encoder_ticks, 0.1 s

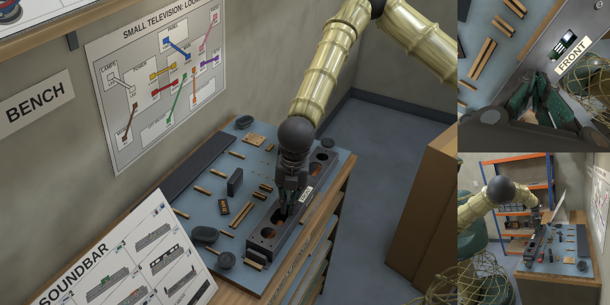R joints 121 34 56 119 106 66 163, 625 -79 87, 0 0 -100, -100 -1 0, 8. Torso joints 570. Base. Camera 631 727 897, 15 -77 -62, -98 -18 -1
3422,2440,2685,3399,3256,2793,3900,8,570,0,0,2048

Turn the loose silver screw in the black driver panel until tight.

3421,2439,2685,3398,3256,2793,3900,23,570,0,0,2048
